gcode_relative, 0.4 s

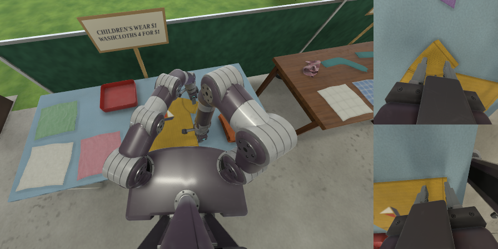R 264 -85 79, 1 0 -100, -96 -28 -1, 43. L 559 -65 62, 2 -15 -99, -96 -28 2, 43. Base. Camera 2 -2 840, 42 -1 -91, -3 -100 0

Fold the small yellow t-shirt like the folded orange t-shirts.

T1 G91 G1 X-4.3 Y15.9 Z-43.1 A0.2 B0.2 C-5.0 S40.0
T2 G91 G1 X7.1 Y-6.2 Z-26.0 A-1.1 B-1.2 C-5.0 S40.0
